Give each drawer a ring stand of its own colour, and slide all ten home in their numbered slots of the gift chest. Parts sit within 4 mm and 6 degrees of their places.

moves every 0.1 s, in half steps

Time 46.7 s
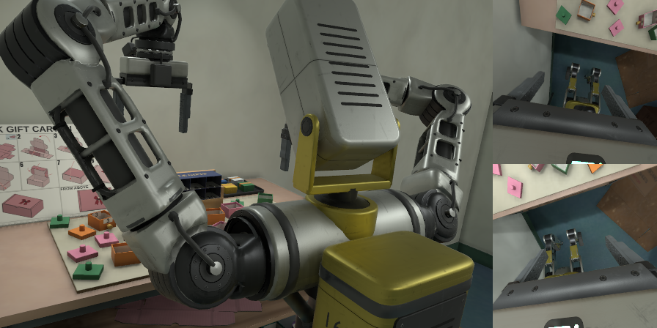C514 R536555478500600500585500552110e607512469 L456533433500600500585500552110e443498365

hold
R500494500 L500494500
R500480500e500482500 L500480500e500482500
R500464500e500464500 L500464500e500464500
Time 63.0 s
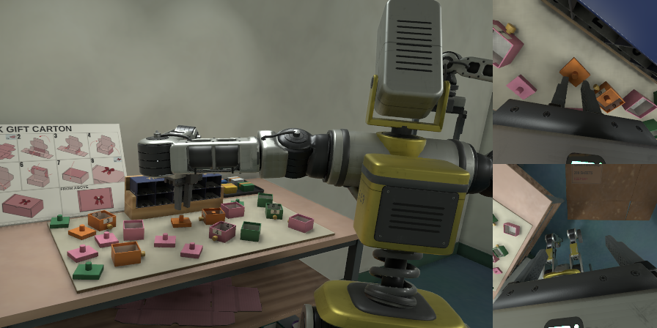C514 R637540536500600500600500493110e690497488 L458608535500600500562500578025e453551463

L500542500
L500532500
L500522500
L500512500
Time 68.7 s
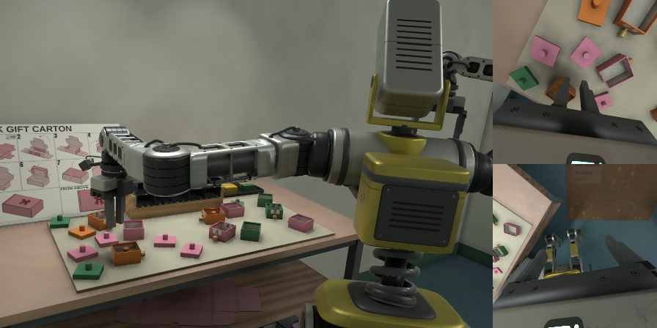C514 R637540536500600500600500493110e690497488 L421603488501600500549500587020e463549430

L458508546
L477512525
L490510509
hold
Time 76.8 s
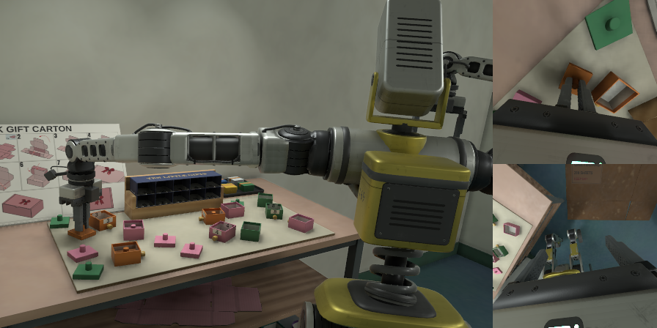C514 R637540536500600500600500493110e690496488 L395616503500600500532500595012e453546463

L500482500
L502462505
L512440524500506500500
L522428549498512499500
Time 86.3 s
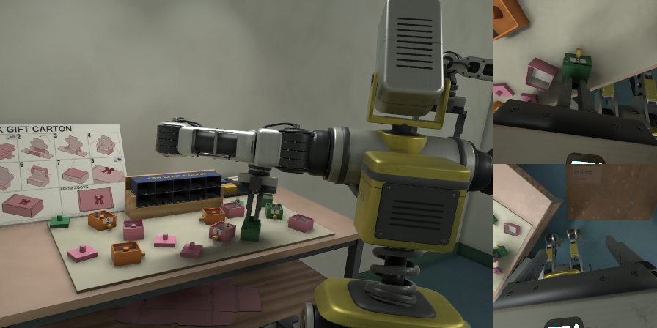C514 R637540536500600500600500493110e690497488 L511607522494597477598501478012e457546492

L500536500
L500532500
L500522500
L500514500
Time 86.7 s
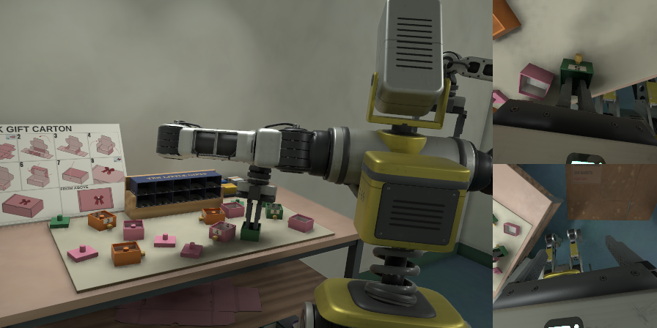C514 R637540536500600500600500493110e690497488 L511614522494597477598501478012e457548492

L500508500500500500510
L500502500500500500508
hold
hold
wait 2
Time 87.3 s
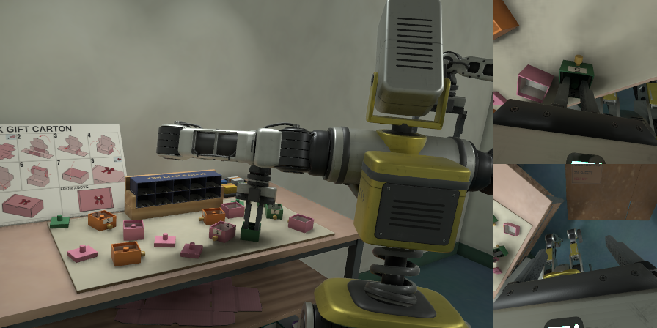C514 R637540536500600500600500493110e690497488 L511615522494597477598501479020e457548492

L500484500
L497466497500496500500
L481452484500484500500
L463450468500470500500
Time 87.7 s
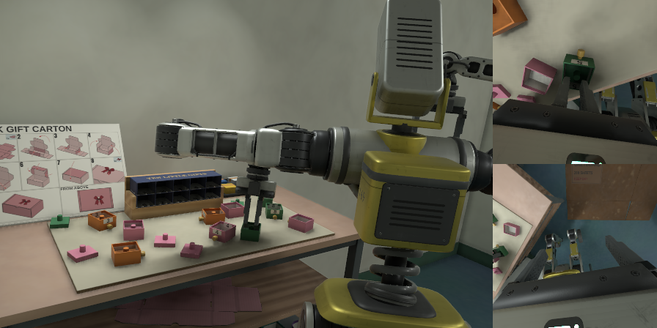C514 R637540536500600500600500493110e690497488 L509608521495597477599501484020e456546489

L444458452500454500500
L431472441500442500500
L425484434499438497500e497476353
L425490434498438499505e512478354
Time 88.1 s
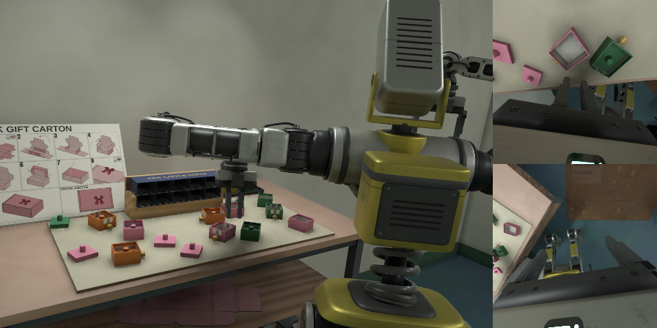C514 R637540536500600500600500493110e690496488 L495602509505597477597501523020e453540462

L425496434500436500500
L425502434500438500500
L428506437500440500500
L434510444498446499500e542490414
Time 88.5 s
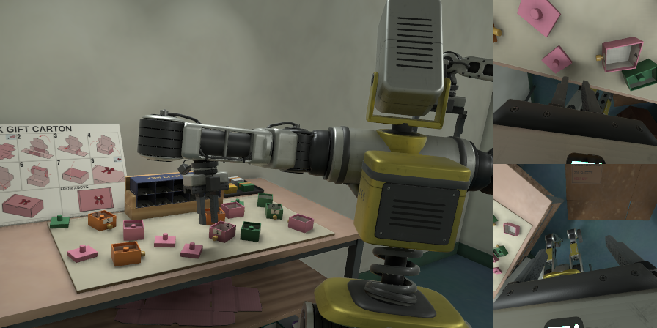C514 R637540536500600500600500493110e690496488 L479602495516597482577500564025e461535434

L451514459499462502500
L472514478499478502500
L487510490
L495504496500498500500
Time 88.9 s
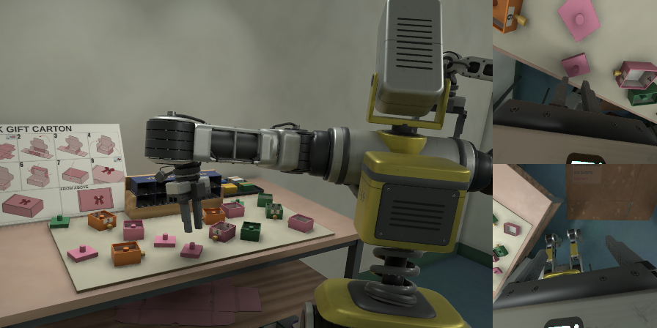C514 R637540536500600500600500493110e690497488 L472604489519597485562500578025e466535427

L500500500
hold
hold
hold
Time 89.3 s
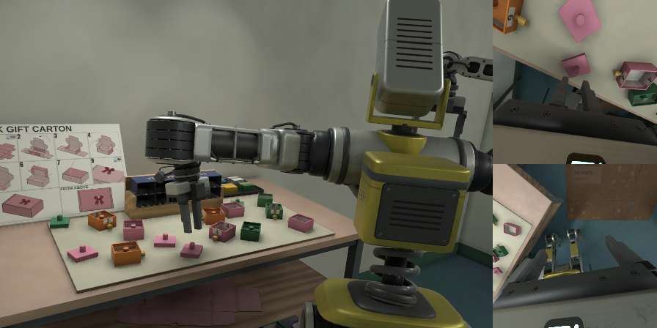C514 R637540536500600500600500493110e690497488 L472604489519597485562500578025e466534427

L500514500
L500528500
L500538500
L500542500
